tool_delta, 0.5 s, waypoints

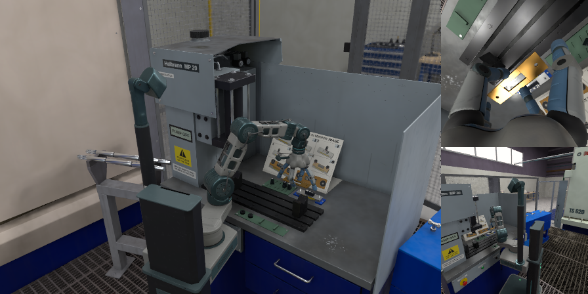R 338 891 1513, -1 100 -1, 66 2 76, 34, tips 0 -26 156, 98 0 156, 0 26 157, -98 0 156. Base. Camera 1034, -2 42 91, 100 4 0

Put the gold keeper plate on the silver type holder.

R486615541499500500485t500519491i499500500m500472484r500500500 B500500500
